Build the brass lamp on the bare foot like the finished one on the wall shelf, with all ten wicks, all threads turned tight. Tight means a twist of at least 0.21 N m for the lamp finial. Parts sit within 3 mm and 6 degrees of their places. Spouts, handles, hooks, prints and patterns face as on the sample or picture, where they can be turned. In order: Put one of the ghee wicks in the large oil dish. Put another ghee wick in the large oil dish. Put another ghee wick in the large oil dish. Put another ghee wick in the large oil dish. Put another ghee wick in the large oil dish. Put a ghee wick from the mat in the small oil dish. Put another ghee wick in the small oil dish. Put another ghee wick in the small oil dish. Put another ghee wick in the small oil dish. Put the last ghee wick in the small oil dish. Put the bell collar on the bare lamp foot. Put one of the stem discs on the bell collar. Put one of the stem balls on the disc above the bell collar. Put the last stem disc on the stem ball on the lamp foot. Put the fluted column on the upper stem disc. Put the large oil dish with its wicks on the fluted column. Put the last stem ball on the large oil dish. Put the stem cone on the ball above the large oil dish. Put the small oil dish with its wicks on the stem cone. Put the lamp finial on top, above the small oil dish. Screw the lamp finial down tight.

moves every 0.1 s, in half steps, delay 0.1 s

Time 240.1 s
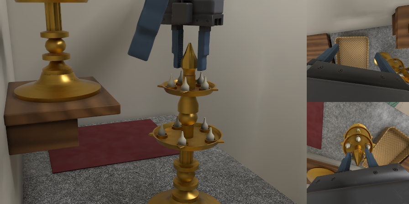C516 R517530419500600500582500443042e534458543 L495514352467593487498513599110e603504280

R502498500500500500460
R502498500500500500468
hold
R502498499500520500500
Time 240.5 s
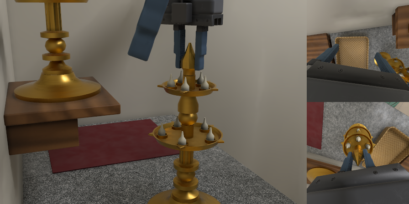C516 R517530419500600500582500443031e535458544 L495514352467593487498513599110e603504280

R502498499500552500500e498510491
R502498500500582500500
R502498500500598500500
R502498500500608500500
